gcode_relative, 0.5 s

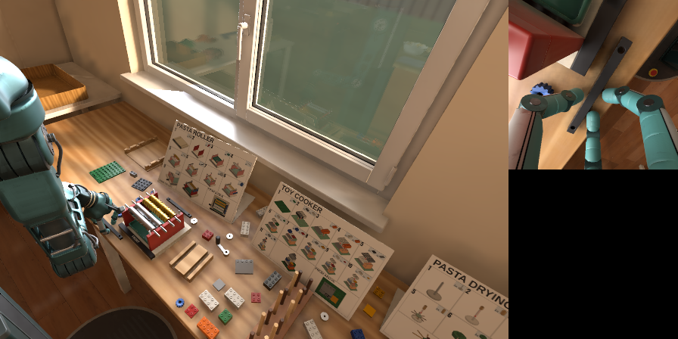R 245 266 16, 5 0 -100, -100 1 -5, 29, tips 0 -23 152, 19 11 152, -20 11 152. Base. Camera 33 -530 918, 63 44 -64, 64 -77 10

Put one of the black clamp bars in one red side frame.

G91 G1 X-0.2 Y-6.0 Z-2.1 A0.3 B2.6 C0.0 S28.9
M100 (thumb) 0.0 1.6 0.0
M100 (index) -1.1 -0.7 -0.1
M100 (middle) 1.4 -1.0 0.6
